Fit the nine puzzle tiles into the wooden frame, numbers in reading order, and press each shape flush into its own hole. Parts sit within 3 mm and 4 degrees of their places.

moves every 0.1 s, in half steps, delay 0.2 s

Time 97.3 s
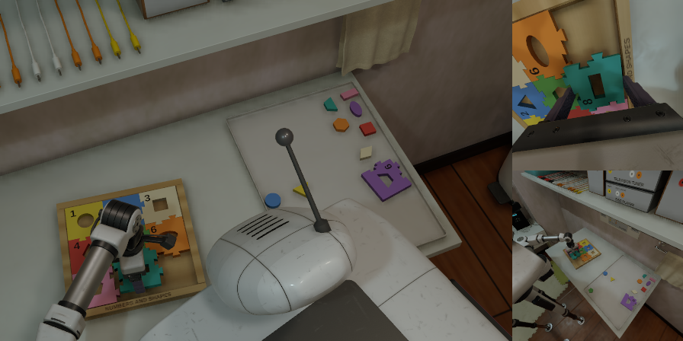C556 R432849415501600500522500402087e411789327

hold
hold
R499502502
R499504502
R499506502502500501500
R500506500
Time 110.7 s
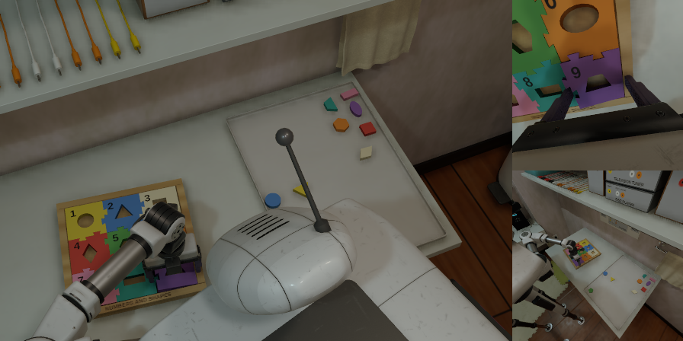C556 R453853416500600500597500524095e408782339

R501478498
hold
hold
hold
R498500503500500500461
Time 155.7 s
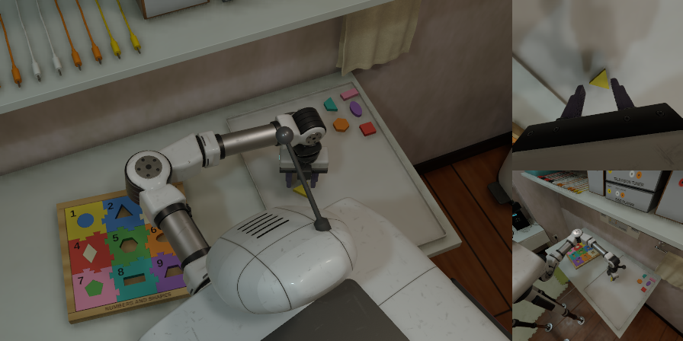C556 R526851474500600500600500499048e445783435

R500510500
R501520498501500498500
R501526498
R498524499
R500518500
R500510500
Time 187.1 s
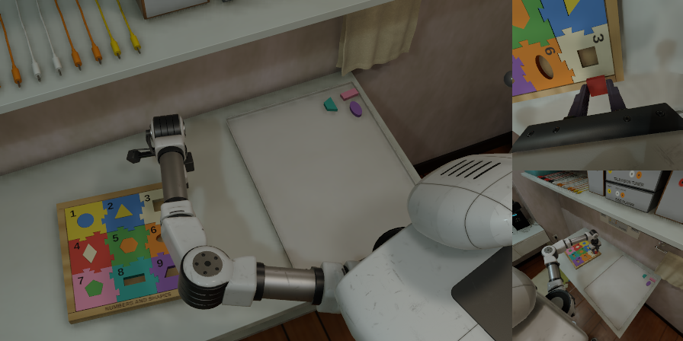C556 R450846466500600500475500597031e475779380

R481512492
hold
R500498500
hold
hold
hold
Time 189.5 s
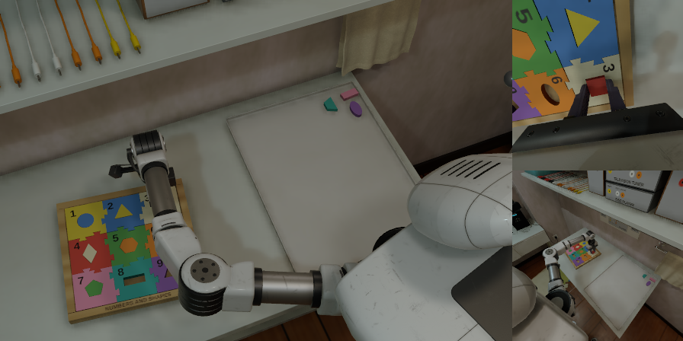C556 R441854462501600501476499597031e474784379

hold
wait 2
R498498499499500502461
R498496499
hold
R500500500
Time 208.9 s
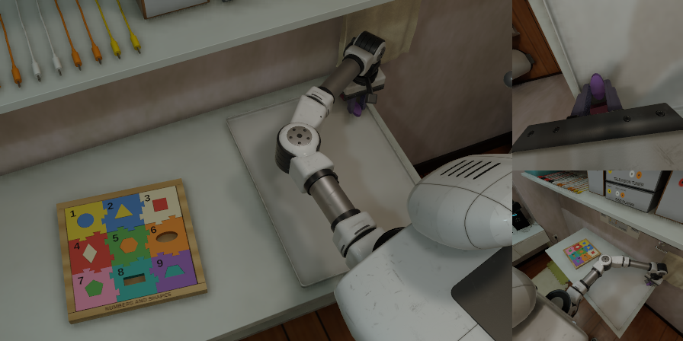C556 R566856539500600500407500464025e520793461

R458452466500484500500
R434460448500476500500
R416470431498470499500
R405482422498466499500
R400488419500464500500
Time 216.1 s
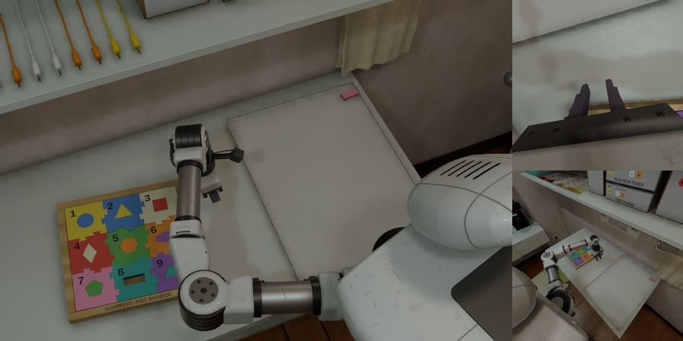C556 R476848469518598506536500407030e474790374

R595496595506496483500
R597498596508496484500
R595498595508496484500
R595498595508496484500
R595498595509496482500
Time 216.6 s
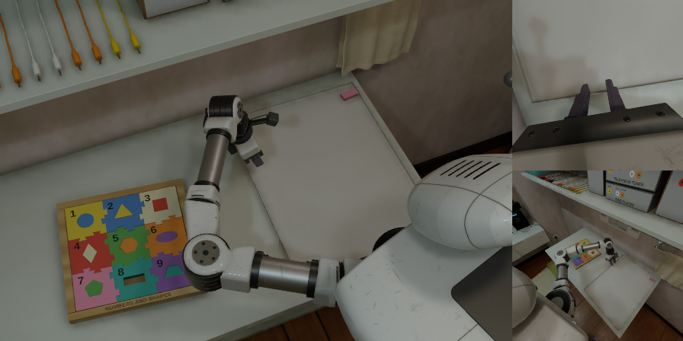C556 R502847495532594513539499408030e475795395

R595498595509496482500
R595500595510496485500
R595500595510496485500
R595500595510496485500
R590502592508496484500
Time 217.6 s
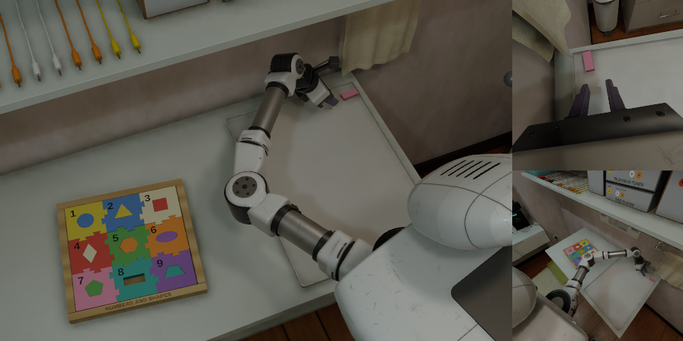C556 R550848542555579527545499411030e494805438

R514508516504498498500
hold
hold
hold
R500500500
R502502501
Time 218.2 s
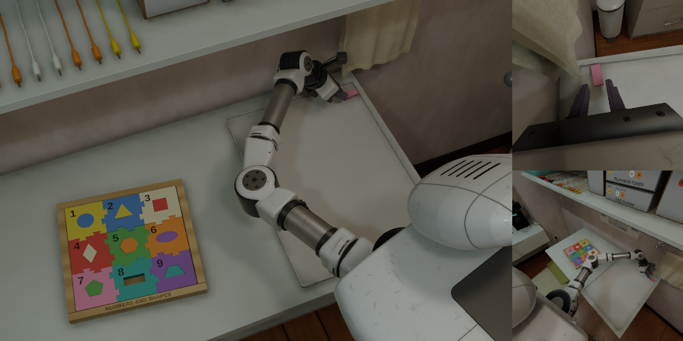C556 R556850548557576530546500411030e499808443

R511512505
R520522510
R521526511
R518524509
R515518507
R508512505
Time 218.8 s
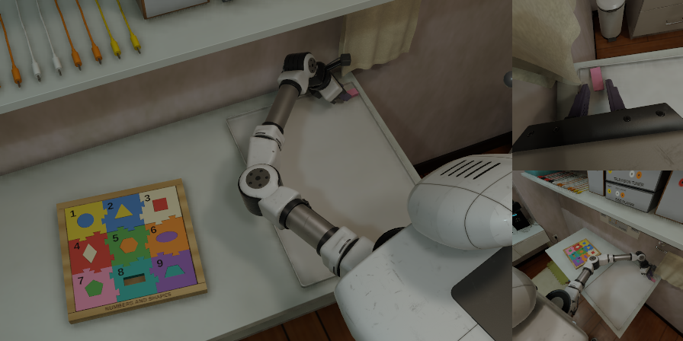C556 R559854550557576530546500411030e502809445

R503506502
hold
hold
hold
R500500500500500500497
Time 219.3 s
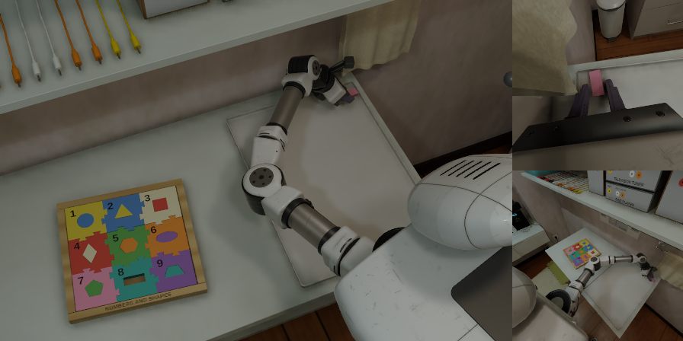C556 R561857551557576530546500411030e503811446

R500500500500500500496
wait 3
R500498500500500500497
hold
R500500500500500500497
hold
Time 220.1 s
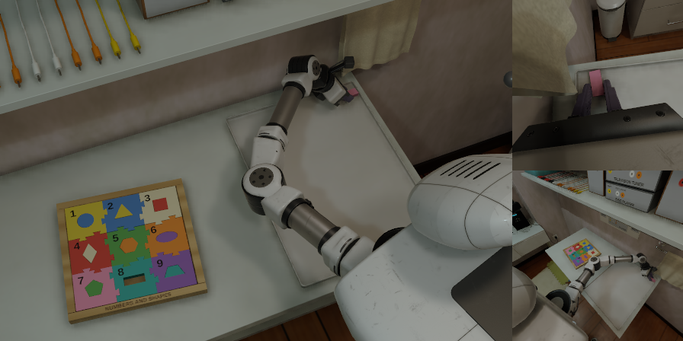C556 R561856551557576530546500411023e503811446

R500500500500500500497
hold
hold
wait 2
R496494499
R491488496
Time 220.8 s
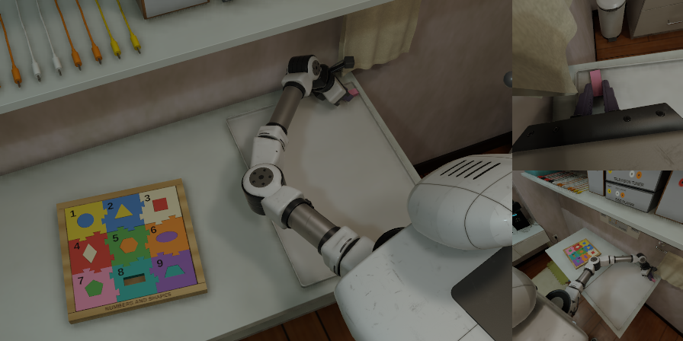C556 R561856551557576530546500411018e503811446

R484480492
R482474488
R482470484
R480470475500502500500
R467472462
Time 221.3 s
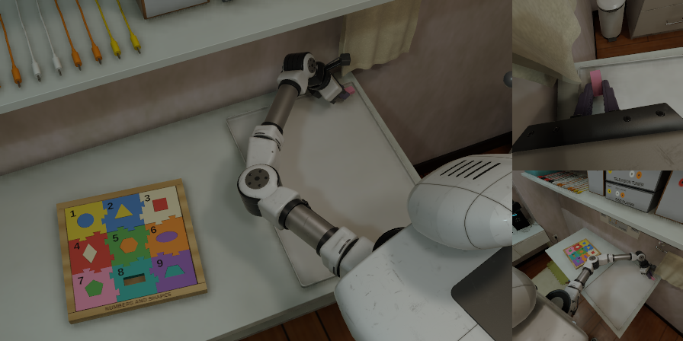C556 R558852549557576530546500411018e501809445

R452474445500502500500
R435478427500504500500
R424484415498506499500
R417488408498506499500
R413492406
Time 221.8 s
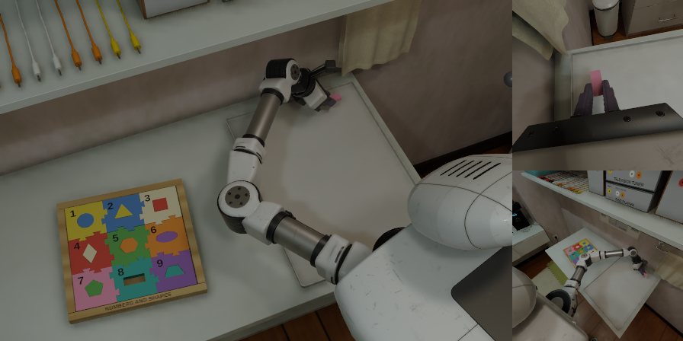C556 R545845535558576529544501410018e491807433

R412494405500506500500
R410496403
R410498403497506501500
R410500403497506501500
R410500403498506499500
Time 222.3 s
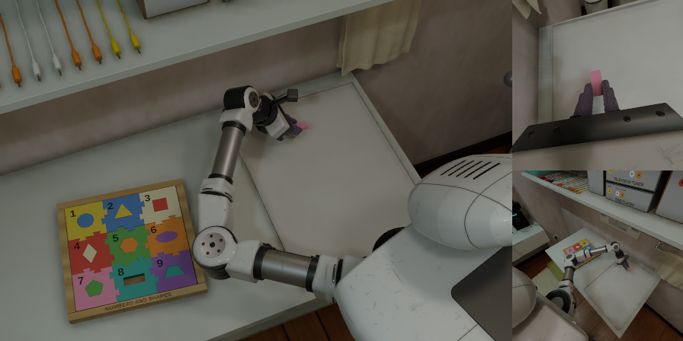C556 R520842507559576527540501409018e478809402

R410500403498506499500
R410500403
R409500405500506500500
R409500405500506500500
R409502405497506501500
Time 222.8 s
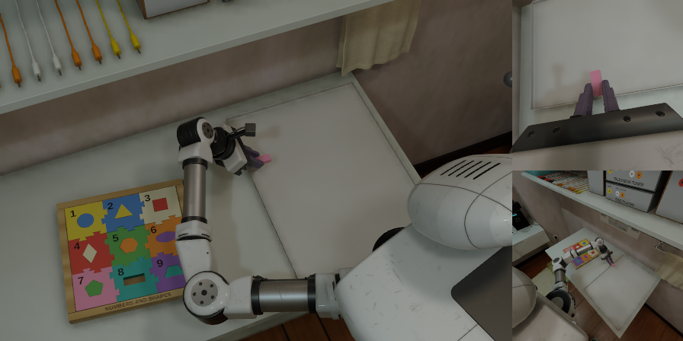C556 R498842484560576524537501407018e476811384

R409502405497506501500
R409502405498506499500
R409502405500506500500
R409502405e503480462
R408502407499504502500e500456467
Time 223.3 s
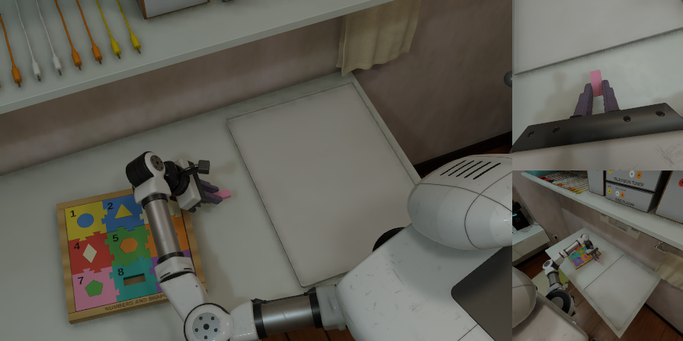C556 R474842459561576521532500405018e477810367

R408504407497506501500e498440477
R408504407498506499500e495430490
R410506408500506500500e494444501
R412506412e495460511
R417506418499504502500e494474524
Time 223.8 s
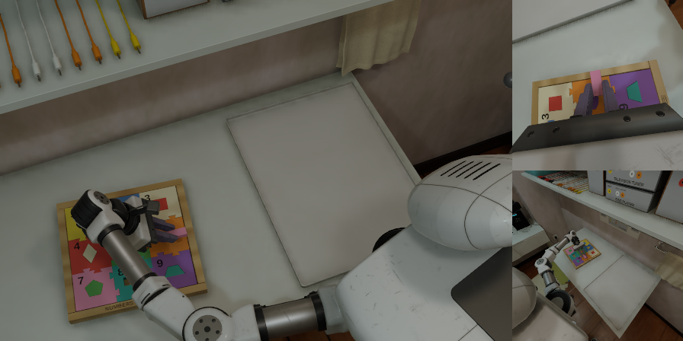C556 R449844434562576518528500404018e477799360

R427512429499504502500
R439514444499504502500
R456516462
R470516476e493498536
R485514490e497496522
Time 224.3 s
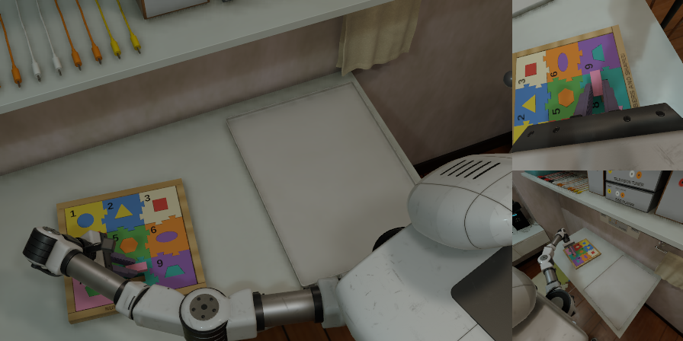C556 R430846414562576517525501403018e475794366

Re499498509
hold
hold
R500500500
hold
hold
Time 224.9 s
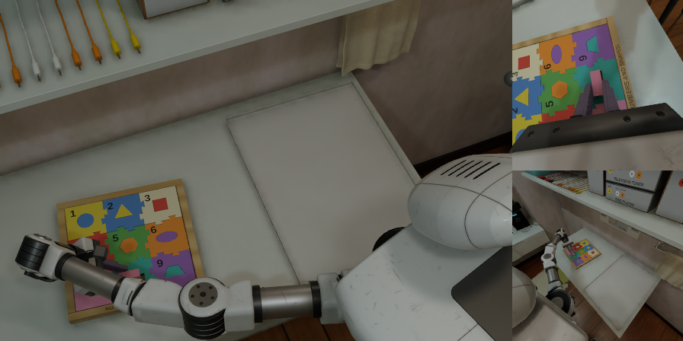C556 R427848412562577516525500403018e475794371

R498500499
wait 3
R508510503501500498500
R514518504
R511518502501500498500
R504512501
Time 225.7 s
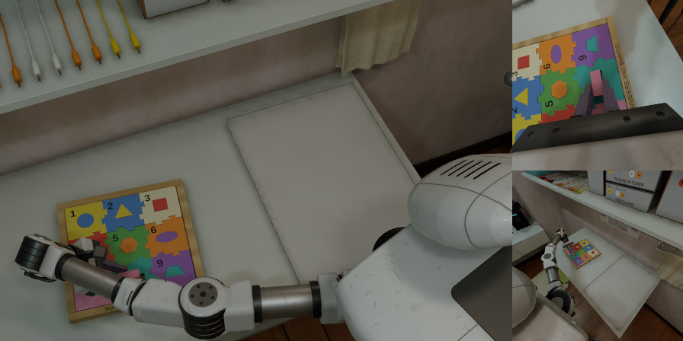C556 R428849413563576516525500403018e475795370

R500508500
R500506500
R500506500
R500506500
R500504500
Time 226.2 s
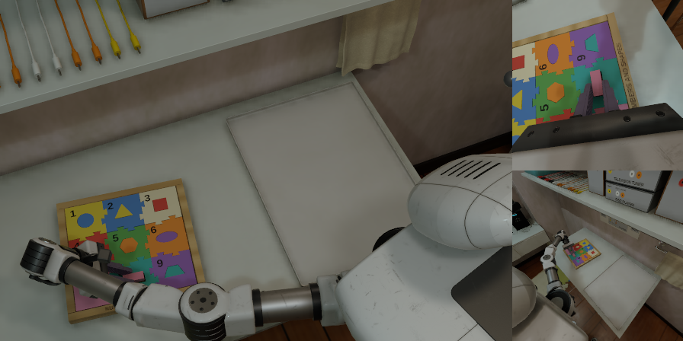C556 R429852413563576516525500403018e475796369

R500502500
R500502500
hold
hold
R500502500500500500508
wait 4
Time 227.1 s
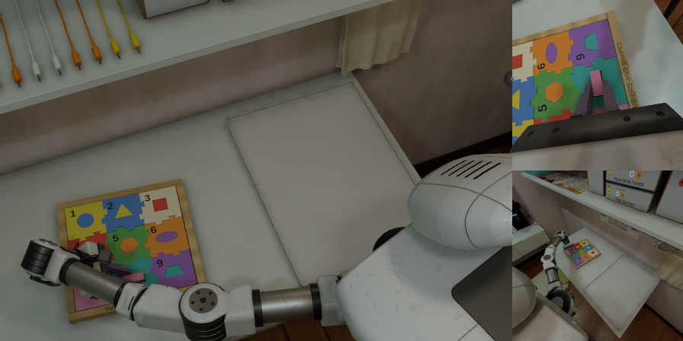C556 R429853413563576516525500403018e475796370

hold
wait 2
R504496501500500500474
R511492502
R514492504
R515496507
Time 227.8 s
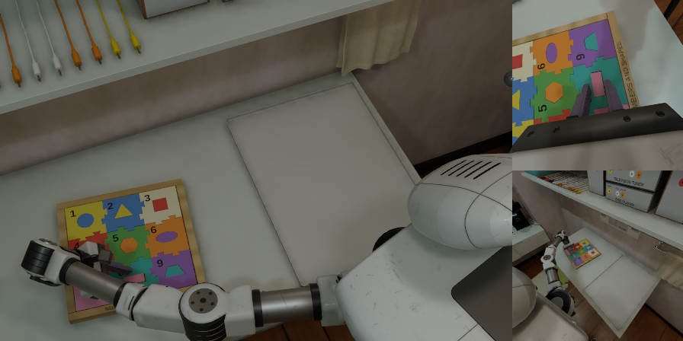C556 R429853413563576516525500403026e475796369

R511500505
R504504501
R500506500
R500508500
hold
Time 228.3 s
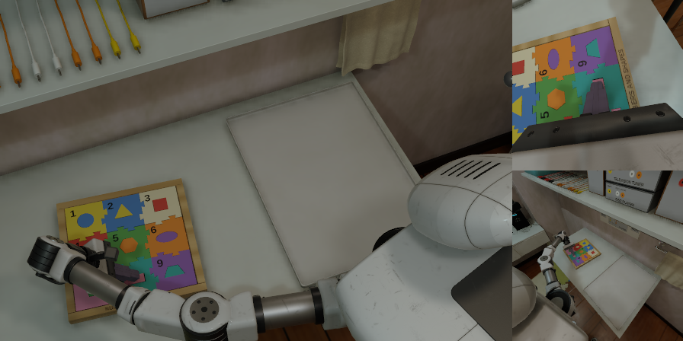C556 R432852414563576516525500403000e476795365

R500504500
hold
hold
R500486500500500500540
R501468503499500502540
R502452511496500509540
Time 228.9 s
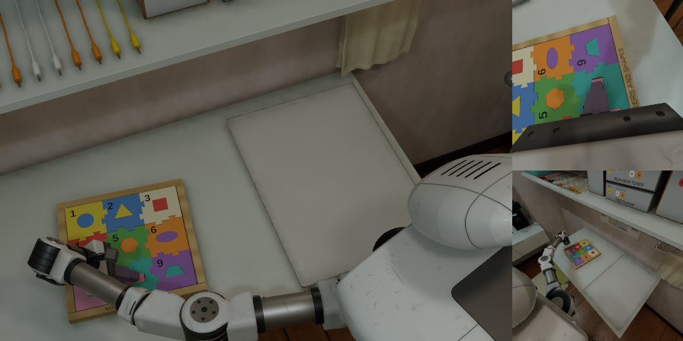C556 R432853414563576517525500403000e476796365

R504444524495500518540
R504438541493500533540
R508436558488500547540
R509432568486500555540
R509432570486500558540
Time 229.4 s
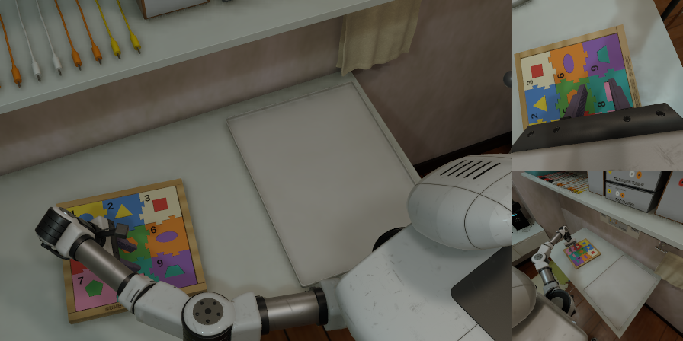C556 R433839420548587512525500403048e477786360

R507434562488500552540
R506438549490500541500
R503446533494500527500
R502456518497500515500e503486507
R500474507498500506500e499504502
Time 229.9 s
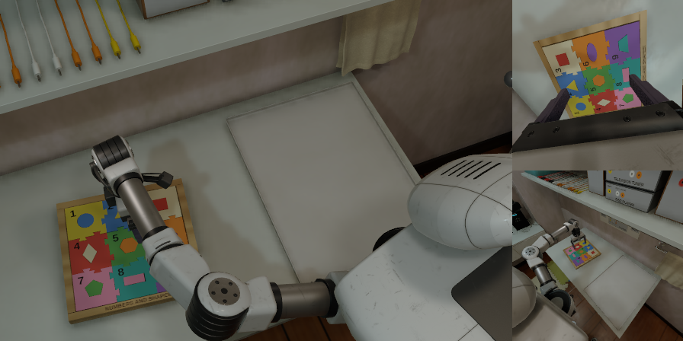C556 R435821436504600501524500403109e482764360

R499492502e497506501
hold
hold
hold
hold
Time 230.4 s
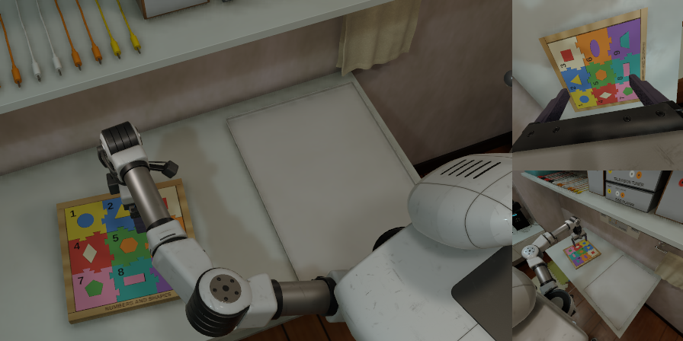C556 R435817438500600500524500403109e482762361

hold
hold
hold
hold
hold
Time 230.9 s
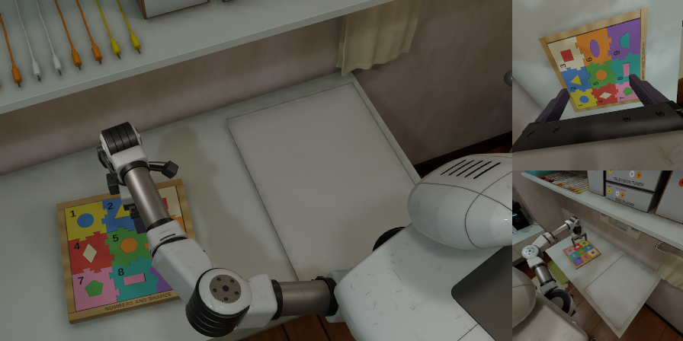C556 R435817438500600500524500403109e482762361

hold
hold
hold
hold
hold
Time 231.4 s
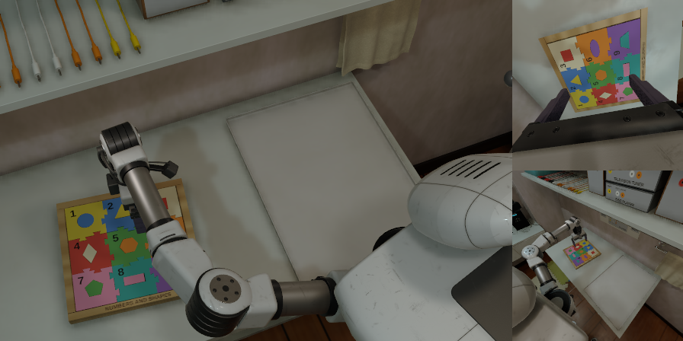C556 R435817438500600500524500403109e482762361

done
